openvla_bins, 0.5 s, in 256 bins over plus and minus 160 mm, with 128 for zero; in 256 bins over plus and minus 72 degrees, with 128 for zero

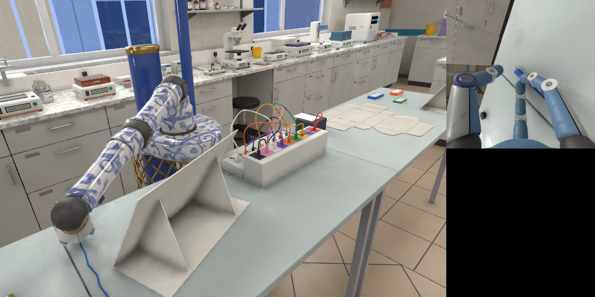R -429 245 847, -37 40 84, 42 87 -23, 23, tips 0 -42 147, 7 3 147, -8 4 147. Base. Camera 593, -4 -90 -42

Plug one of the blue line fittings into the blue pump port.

128 128 128 128 128 128 22 128 136 129 128 128 128 128 128 128 128 128 128
